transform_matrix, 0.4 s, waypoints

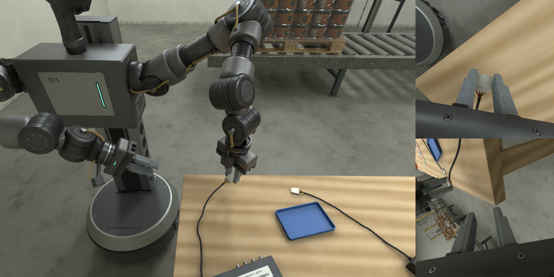R 375 284 84, -12 82 -56, 2 -57 -82, 26. L 378 526 60, -6 -2 -100, 74 67 -6, 23. Camera 855 445 599, -77 1 -64, 0 100 1
right matrix: 0.993 0.017 -0.117 0.375 0.106 -0.566 0.818 0.284 -0.052 -0.824 -0.564 0.084; gripper: 0.026
left matrix: -0.665 0.744 -0.064 0.378 0.746 0.665 -0.021 0.526 0.027 -0.062 -0.998 0.060; gripper: 0.023

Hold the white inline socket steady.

right matrix: 0.975 -0.219 0.040 0.387 -0.086 -0.202 0.976 0.348 -0.206 -0.955 -0.216 0.093
left matrix: -0.581 0.783 -0.221 0.390 0.811 0.581 -0.072 0.458 0.072 -0.221 -0.973 0.089; gripper: 0.000
